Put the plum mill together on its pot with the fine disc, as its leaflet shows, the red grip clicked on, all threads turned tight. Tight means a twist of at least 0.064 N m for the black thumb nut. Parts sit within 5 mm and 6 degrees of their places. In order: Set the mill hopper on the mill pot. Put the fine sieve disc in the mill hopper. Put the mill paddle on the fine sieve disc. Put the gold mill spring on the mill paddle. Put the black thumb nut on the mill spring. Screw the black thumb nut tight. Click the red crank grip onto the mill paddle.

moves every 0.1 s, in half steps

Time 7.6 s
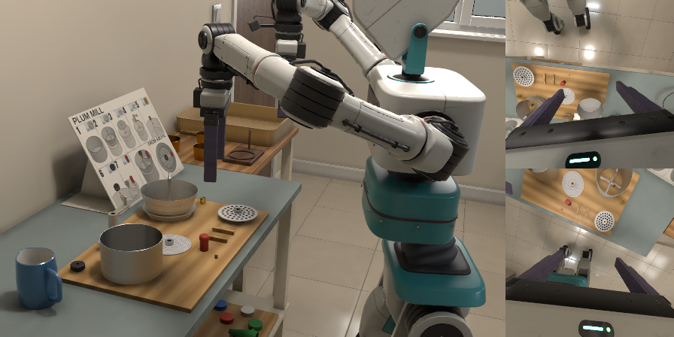C520 R523599628500600500507500600128e555545695 L485613557500600500494500400128e527558496

hold
B502500495
B507500484
B514500468
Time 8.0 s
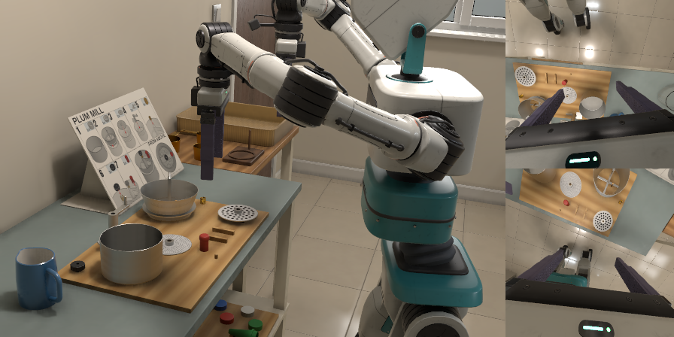C520 R523598631500600500510500600128e556545696 L483613561500600500490500400128e524558497

L497502503 B521499454
R498502502 L497502505 B526498442
B529498434
R501500504 B531498431
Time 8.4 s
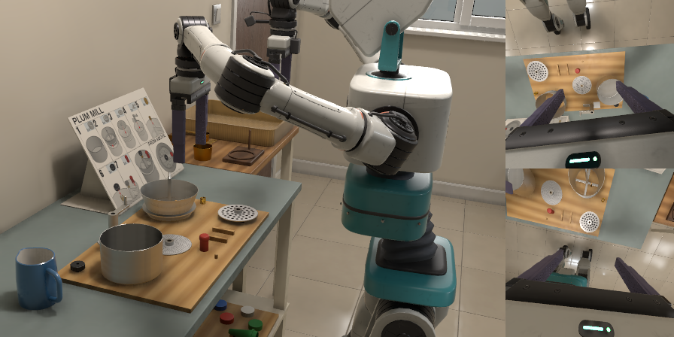C520 R521599647500600500528500596128e564545705 L468614586500600500473500404128e500558514

B530498432
B528499436
B524499444
B519499456
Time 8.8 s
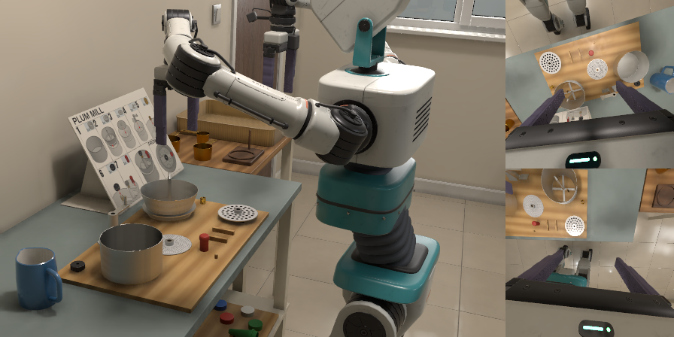C520 R521599663500600500543500590128e575545713 L459614611500600500457500410128e475558538

B513499470
L502498498 B506500486
R499498496 L501498496
hold
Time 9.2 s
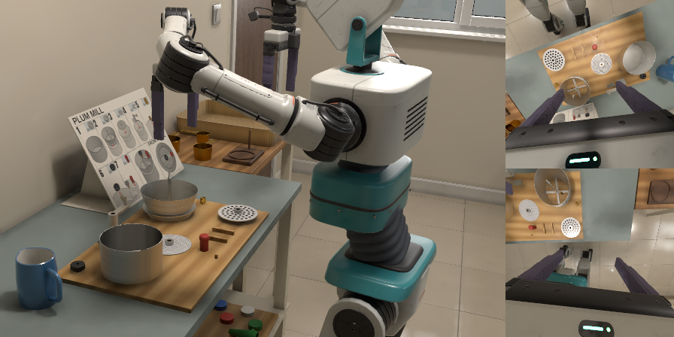C520 R522598667500600500548500588128e579545715 L458613619500600500452500412128e469558546

L500500498
hold
hold
hold
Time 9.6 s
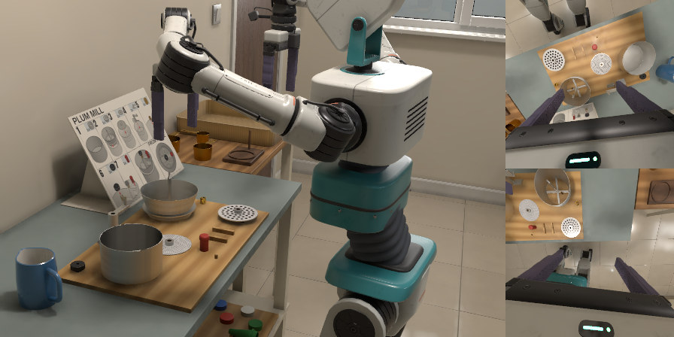C520 R522598667500600500548500588128e579545715 L458614619500600500452500412128e470558545

L494514520500492500475
L487530544500480500460
L482546566500464500460
L477556579500448500460
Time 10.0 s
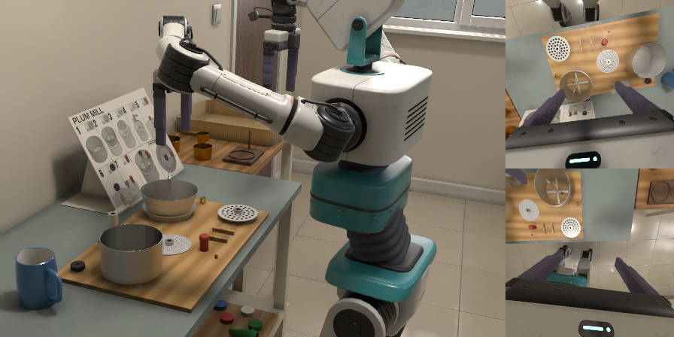C520 R522598667500600500548500588128e579545715 L455621629500600500471500404114e469560554

L476564583500438500460
L476568583500436502460
L480574574500440502460
L483576561502448502460
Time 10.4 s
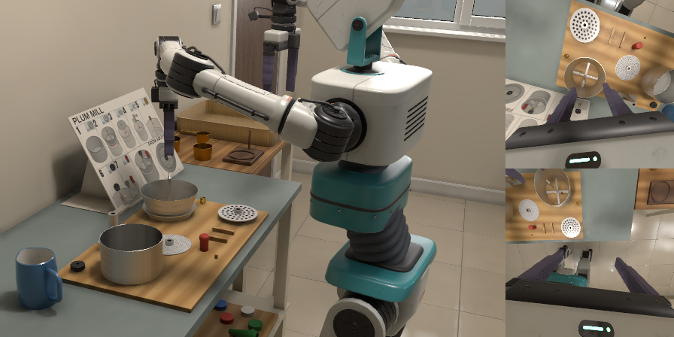C520 R522598667500600500548500588128e578544715 L450634644501600499511499401065e470567573

L488566536502466502465
L493550516502482502500
L499528504
hold
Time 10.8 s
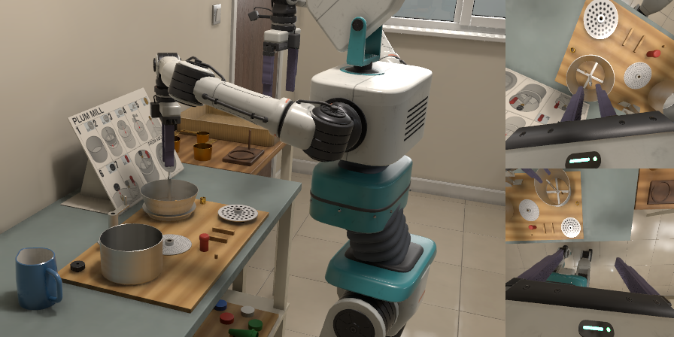C520 R522598667500600500548500588128e579545715 L449645649501600500528500404030e471573578

hold
hold
hold
L502520498
L503540495
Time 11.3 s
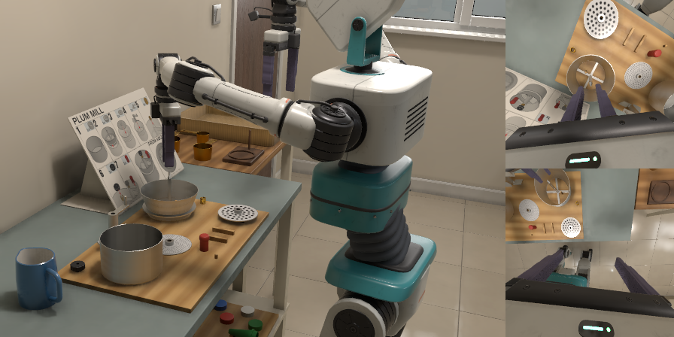C520 R522598667500600500548500588128e579545715 L449647649500600500528500404030e470574577

L503552495e496516499
L502552500
L502548502
L500540500
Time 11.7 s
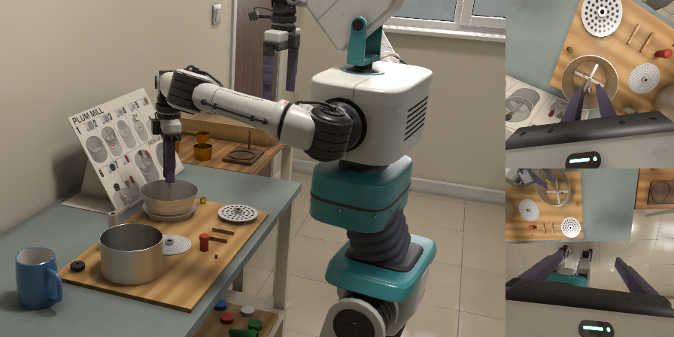C520 R522598667500600500548500588128e579544715 L449657649500600500528500404030e470578577

L500522500500500502500
L500506500
hold
hold
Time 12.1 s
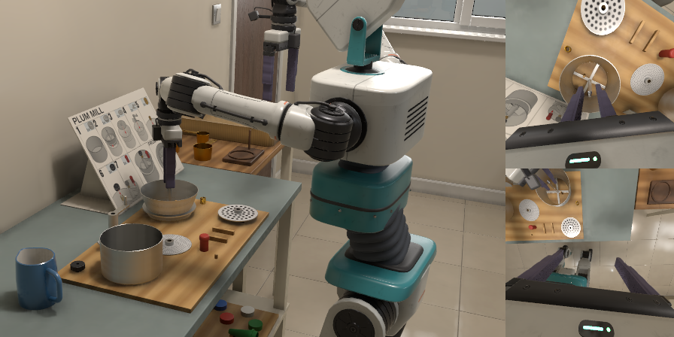C520 R522598667500600500548500588128e579544715 L449660649499600500528500404030e470579577

L500500500500500500470
hold
hold
hold
hold
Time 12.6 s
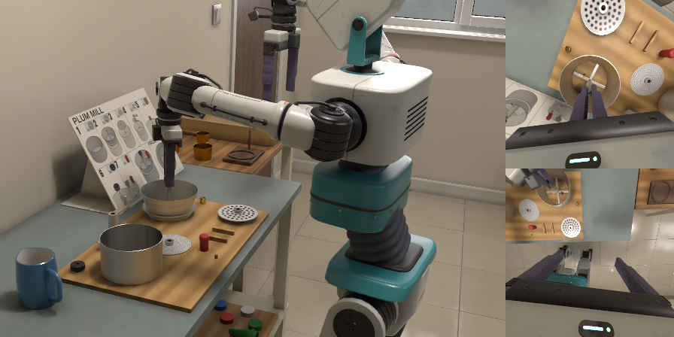C520 R522598667500600500548500588128e579544715 L449660649499600500528500404010e470579577

hold
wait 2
L500474500
L500444498500498500500
L497416486500494500500
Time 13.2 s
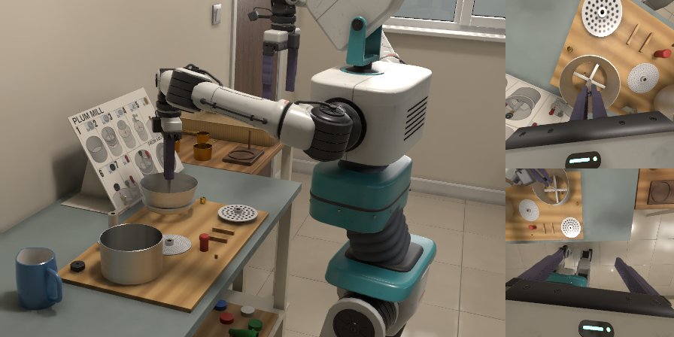C520 R522599667500600500548500588128e579544715 L449655648499600500528500404010e470576577

L493406469500490500500
L489412445500484500500
L484428422500480500500
L483444406500476498500
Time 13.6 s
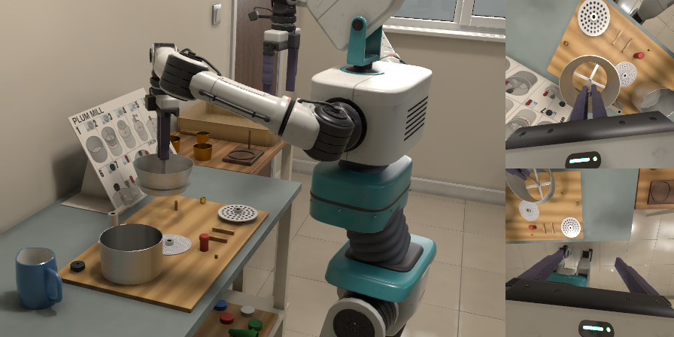C520 R522599667500600500548500588128e579544715 L447636635499600500541501409010e468567565

L481454398500474498500e495470407
L480466396500472500500e499478406
L480474394498472500500e503486407
L479482392498474498500e508494408
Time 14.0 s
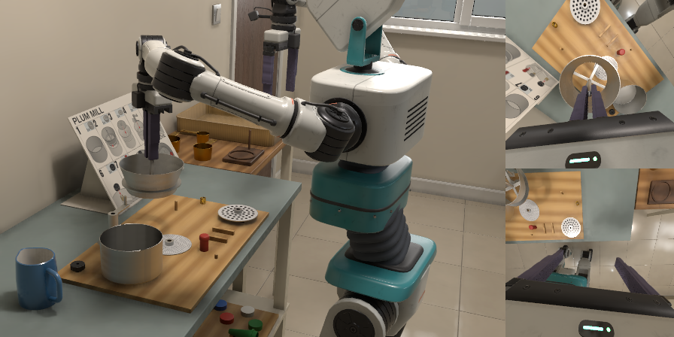C520 R522598667500600500548500588128e579545715 L442629612499600500559501419010e468562543

L479488390500476498500e512502407
L479498392500478500500e514510411
L480506402500480500500e517514420
L485518427498486498500
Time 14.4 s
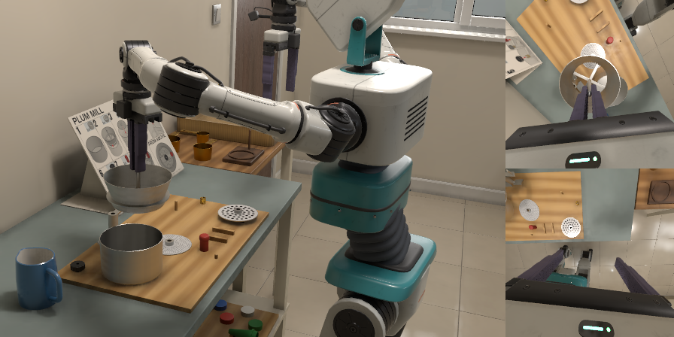C520 R522598667500600500548500588128e579544715 L438629589499600501571501429010e471564523

L492524457
L496518482498498500500
L499506496
hold
hold
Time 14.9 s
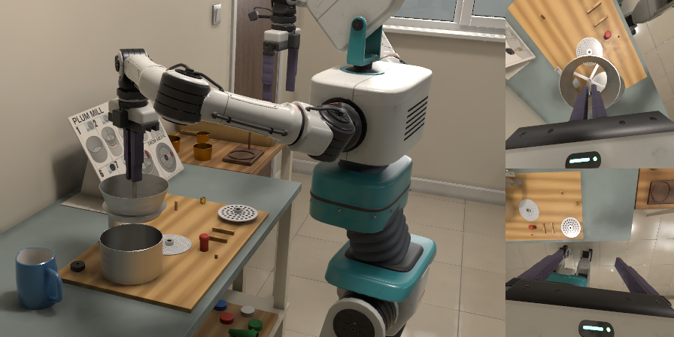C520 R522598667500600500548500588128e579544715 L438633586499600500572500431010e472566519

hold
L502498483
L502498465
L502500456
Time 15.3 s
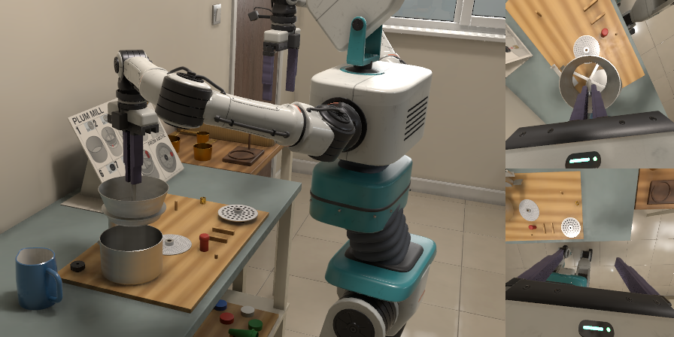C520 R522598667500600500548500588128e579544715 L438633581499600500572500431010e473567516

L502502456
L505502458
L505504458
L503508458
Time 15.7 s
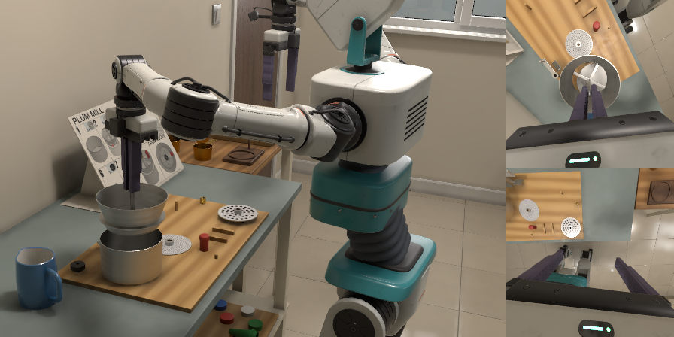C520 R522598667500600500548500588128e579544715 L439634572499600500572500431010e477570508

L501512461
L502522473
L502530483
L502534491
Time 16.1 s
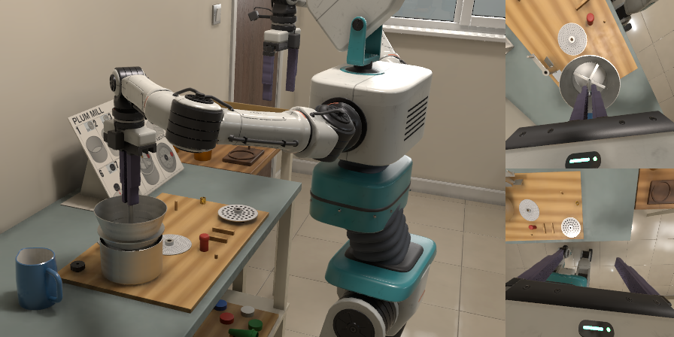C520 R522598667500600500548500588128e579544715 L439640566499600499572500431010e479573503

L502532498
L500518500
hold
L500498502
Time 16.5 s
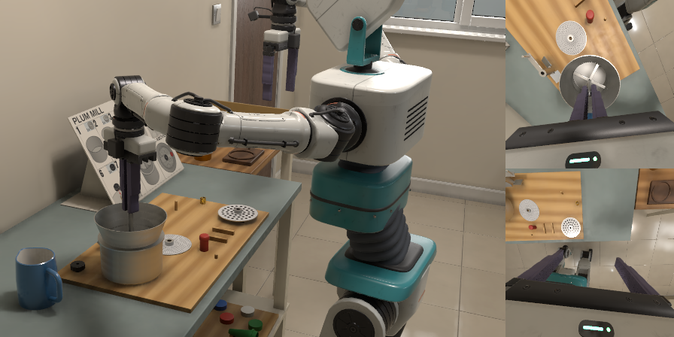C520 R522598667500600500548500588128e579544715 L439643566500600500572500431010e479575503

hold
hold
hold
L500500500502500500521
hold
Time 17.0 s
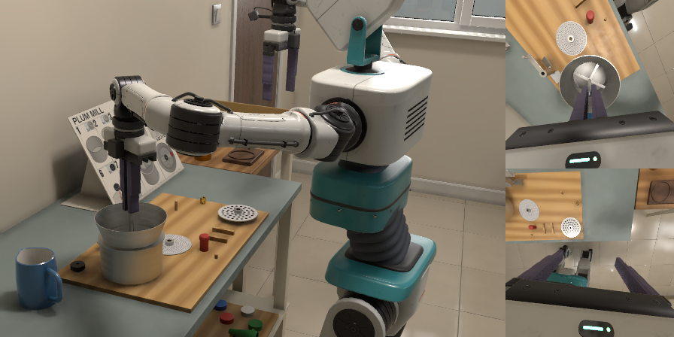C520 R522598667500600500548500588128e579544715 L439643566500600500572500431010e479575503

hold
hold
hold
hold
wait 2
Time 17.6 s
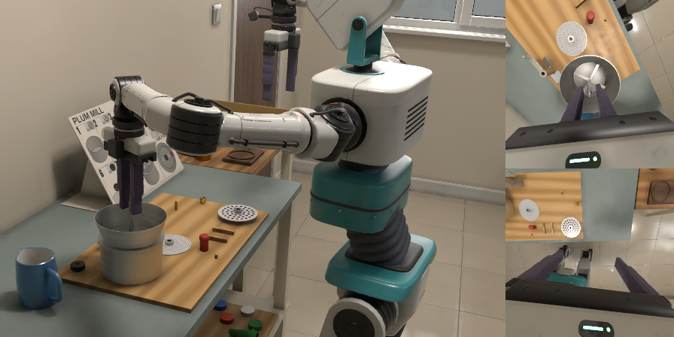C520 R522598667500600500548500588128e579544715 L439643566500600500572501431031e479575502

L500474500e502486502
L500450500e503478503
L503438505
L510444516498500500503
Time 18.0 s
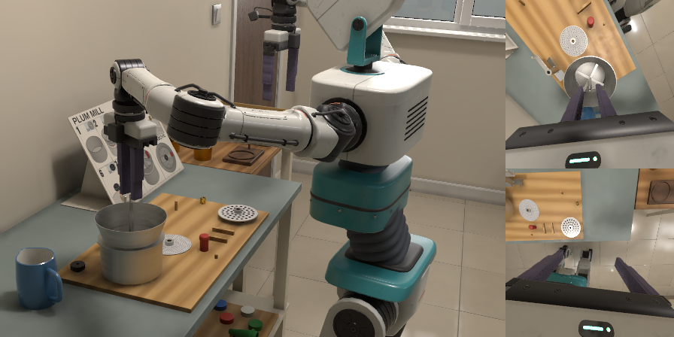C520 R522598667500600500548500588128e579544715 L440633567499600500572501431031e480572503

L520468541
L531498563500500500505
L538528575
L539550581500500498508e473492553
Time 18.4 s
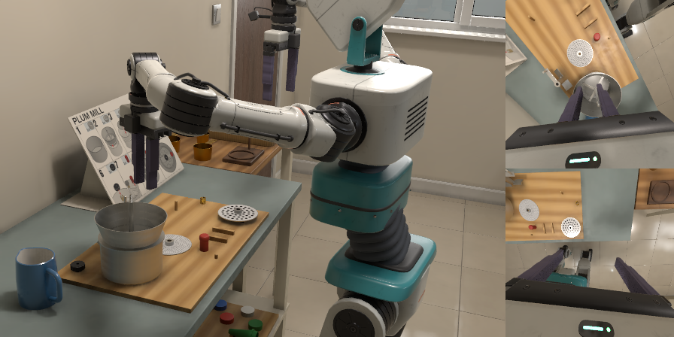C520 R522598667500600500548500588128e579544715 L446635581499600500572500431039e476568510

L538564577e474496555
L535574572e475506551
L530582561
L524590552
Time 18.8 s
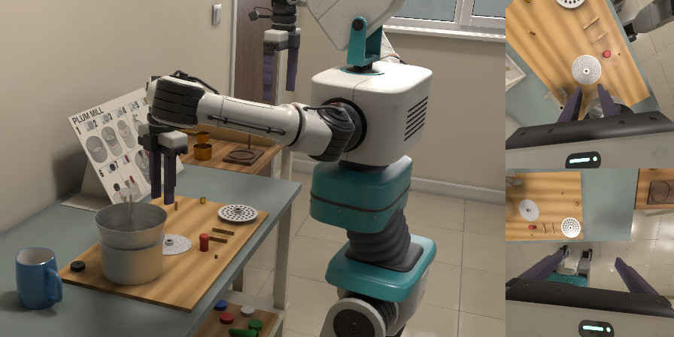C520 R522598667500600500548500588128e579544715 L453651596500600499572499431039e470569523

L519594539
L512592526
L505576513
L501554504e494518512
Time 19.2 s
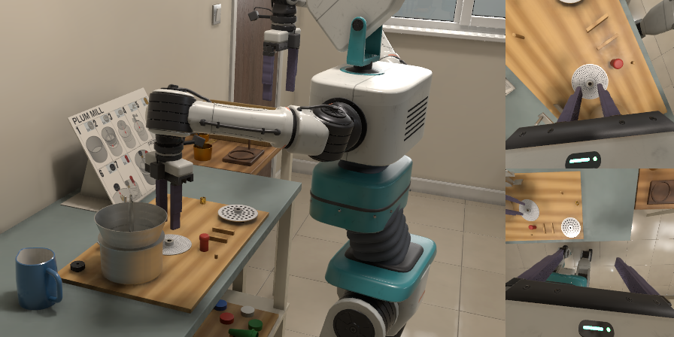C520 R522598667500600500548500588128e579545715 L456669601500600499572499431039e466577531

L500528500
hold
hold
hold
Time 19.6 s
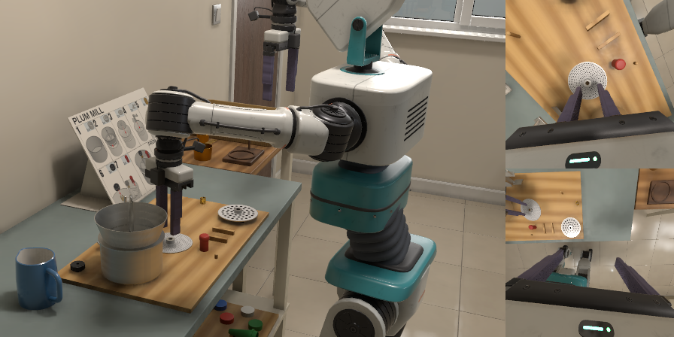C520 R522598667500600500548500588128e579544715 L456671601500600500572500431039e466578531

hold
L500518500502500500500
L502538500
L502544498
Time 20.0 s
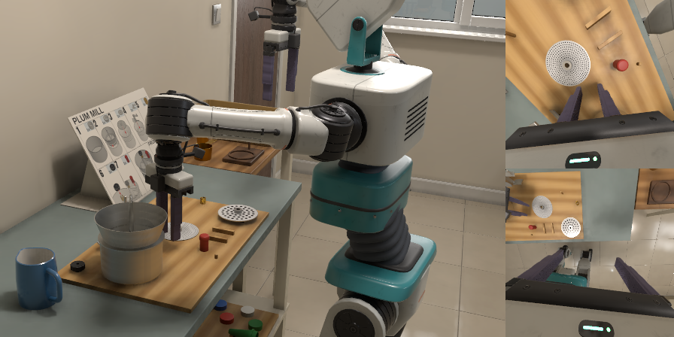C520 R522598667500600500548500588128e579545715 L456677600500600500572500431039e466580531

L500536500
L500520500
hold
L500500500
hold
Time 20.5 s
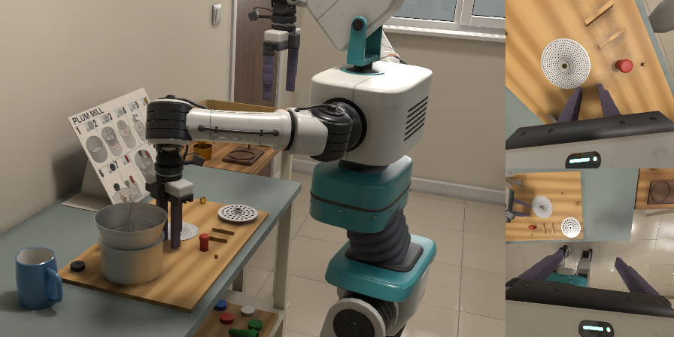C520 R522598667500600500548500588128e579544715 L456680600500600500572500431039e465582532

L500496502
L501474504500498500500
L501448512500494500500
L507438539500486500500
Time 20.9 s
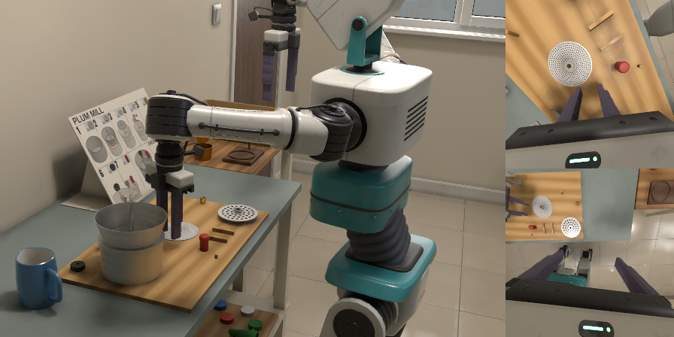C520 R522598667500600500548500588128e579544715 L456673602500600501575500433039e465580532

L512444569500482500500e495470559
L512468581498482500500
L511492575498484500500
L509518547500490500500
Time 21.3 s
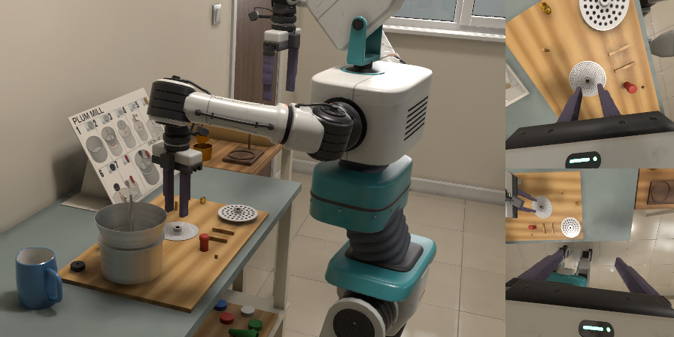C520 R522599667500600500548500588128e578544715 L459668619500600499582500443039e464576546

L503528520502496500500
L501522504502498500500
hold
hold
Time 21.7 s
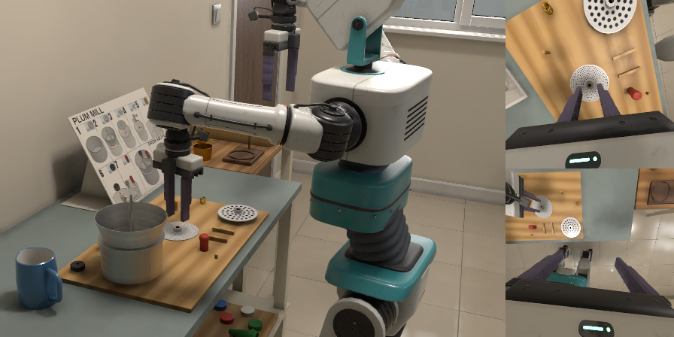C520 R522598667500600500548500588128e578544715 L459671620500600500583500444039e464578549

hold
hold
L498520502
L498538502
L500544500
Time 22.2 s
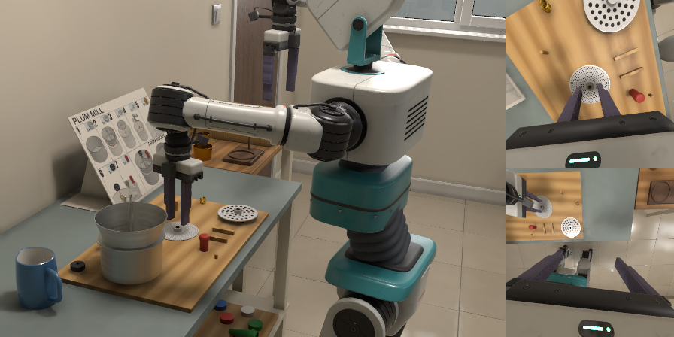C520 R522598667500600500548500588128e579544715 L459675620500600500583500444039e464581550

L500536500
L500522500
hold
hold
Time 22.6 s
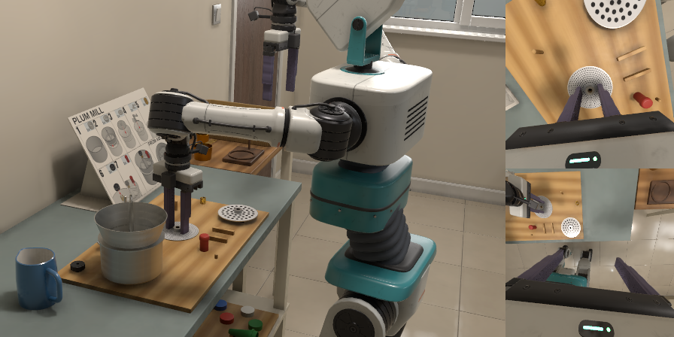C520 R522598667500600500548500588128e579544715 L459681620500600500583500444039e463583551

hold
L500500500500500500462
hold
hold
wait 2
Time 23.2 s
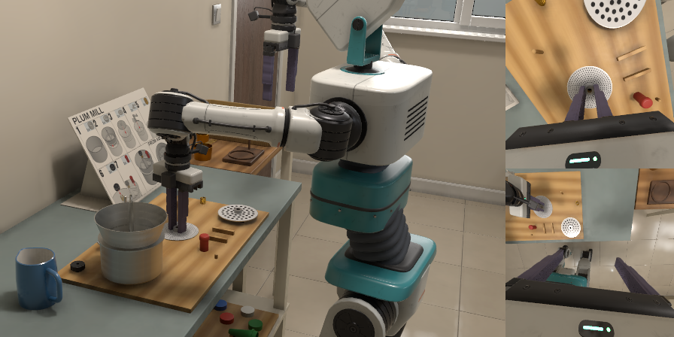C520 R522598667500600500548500588128e579544715 L459680620500600500583500444021e463583551

hold
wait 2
L500474500
L500444498
L496416491e505452478
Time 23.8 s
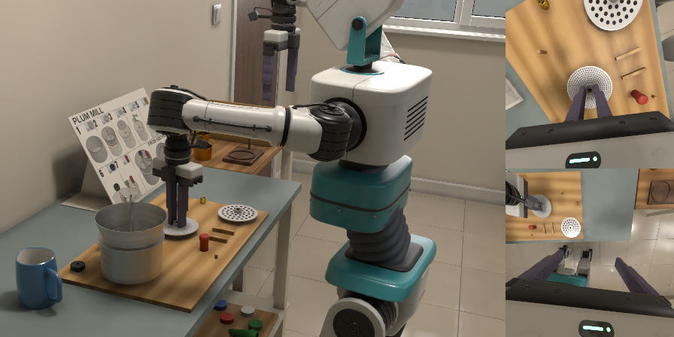C520 R522599667500600500548500588128e579544715 L458675620500600500583500444021e464580549

L495404479
L487400462
L480406447
L475414436
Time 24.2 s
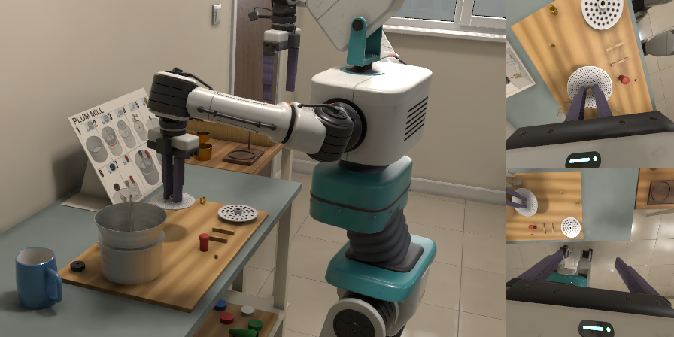C520 R522598667500600500548500588128e579545715 L456654612500600501583501444021e466570539

L473420428
L472426422
L469430419e526480433
L466434415
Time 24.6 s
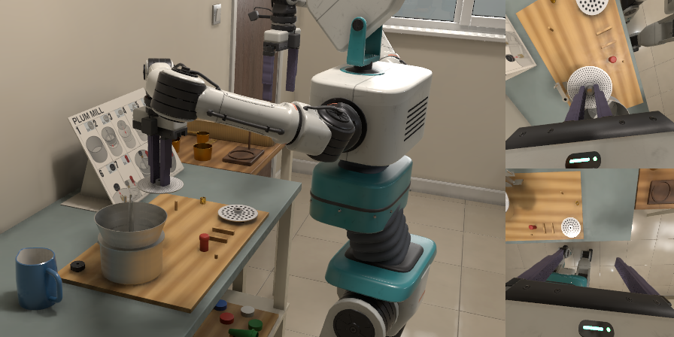C520 R522598667500600500548500588128e579545715 L450637596500600501583501444021e471566523

L465440411
L465450408
L465460408
L469482417
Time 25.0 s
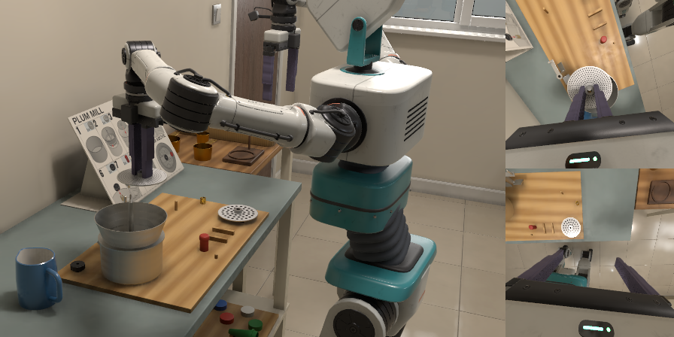C520 R522598667500600500548500588128e579545715 L443626576500600501583500444021e477567509

L474506432
L484528458
L492538483e506508488
L497526497
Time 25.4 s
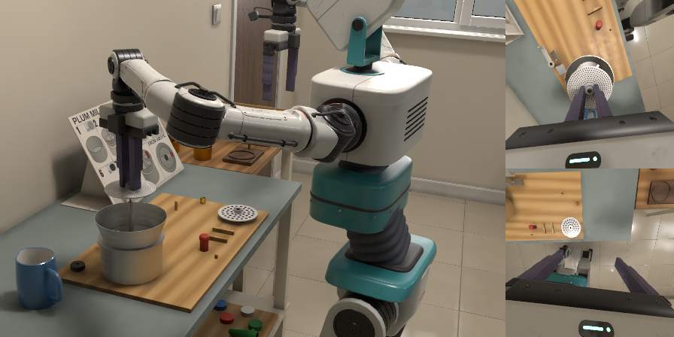C520 R522598667500600500548500588128e579545715 L439631566500600500583500444021e480571503

hold
hold
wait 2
L500502502
L501508504
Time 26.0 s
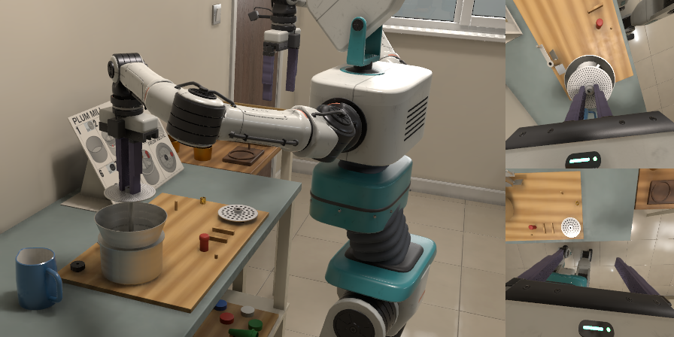C520 R522598667500600500548500588128e579545715 L439632566500600500583500444021e480571503

L500516502
L502524500
L502526500
L500524500
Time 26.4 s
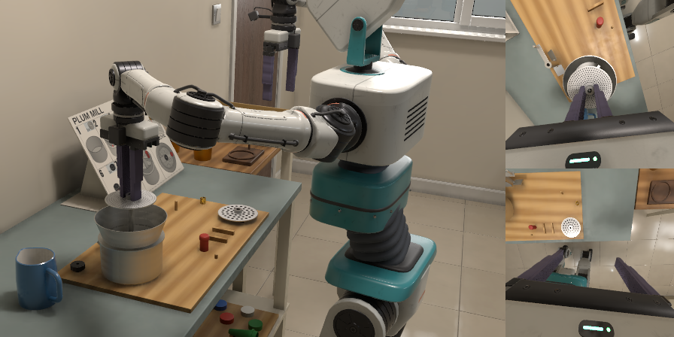C520 R522598667500600500548500588128e579545715 L439636566500600500583500444021e480572503

L500514500
hold
hold
hold
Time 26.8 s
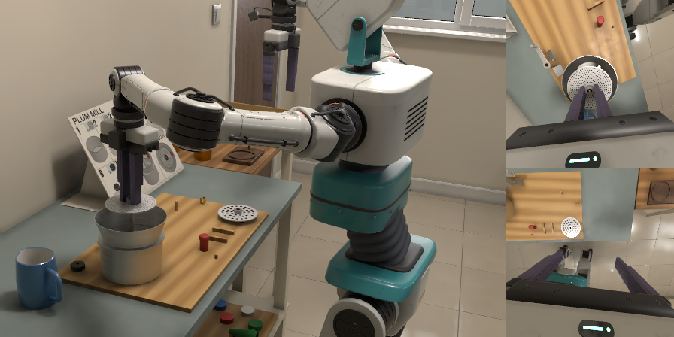C520 R522598667500600500548500588128e579545715 L439638566500600500583500444021e480573503

L500522500
L500546500
L500558500
L500560500
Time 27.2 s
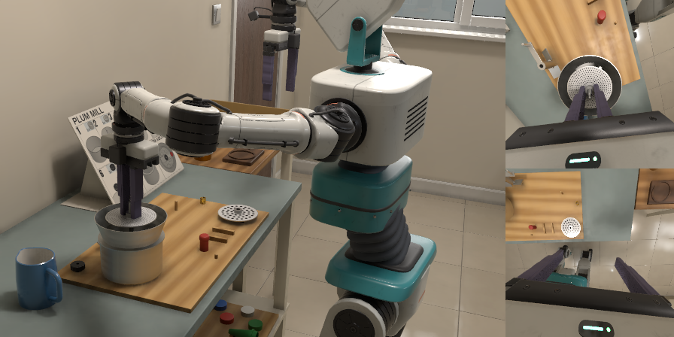C520 R522598667500600500548500588128e579545715 L439648566500600500583500444021e479575503

L500564500
L500562500
L500554500e495508505
L500540500
